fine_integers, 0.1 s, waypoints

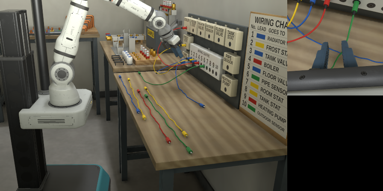R 639 134 184, 50 27 -82, 49 -87 1, 23. Base. Camera 417 -1463 526, 2 94 -33, 100 -2 0
63888,13445,18377,-27737,-7334,-8683,2341,0,0,0

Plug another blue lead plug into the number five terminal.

58837,14802,17961,-26689,-9465,-8230,2341,54,0,-4
